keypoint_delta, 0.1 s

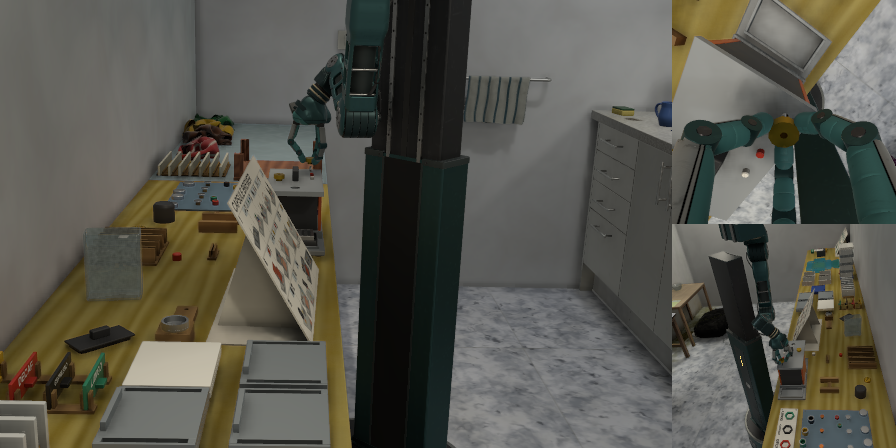R -52 425 2128, -1 100 0, 100 0 9, 22, tips 0 -20 152, 17 10 152, -16 9 152. Base. Camera 620, 1 27 96, 100 -3 0

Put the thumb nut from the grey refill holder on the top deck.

R500504499514500502485500499t500513495i485490492m515492492 B500500500
